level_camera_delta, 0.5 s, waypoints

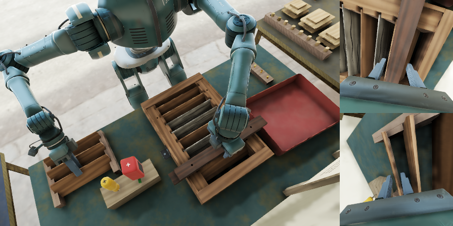R -387 685 167, 32 78 -53, -40 62 68, 24. L 117 645 225, 0 100 0, 52 1 -86, 56. Base. Camera 743, -7 87 49, 100 8 0

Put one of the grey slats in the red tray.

R504509492500500500476 L500500500 B500500500
